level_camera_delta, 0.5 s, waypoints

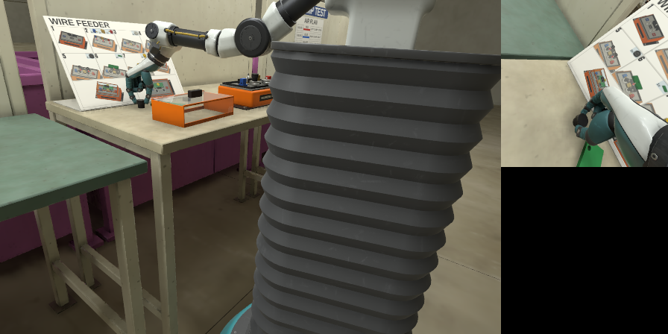R -357 211 1043, 0 100 0, -100 0 4, 12, tips 15 27 124, 16 64 125, 7 44 71, -10 40 63, -21 39 57. Base. Camera 1089, 2 38 92, 100 -6 0

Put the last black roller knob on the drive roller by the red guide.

R513448507500485500488t502518495i502484495m500500494r500501494l500501496 B500500500
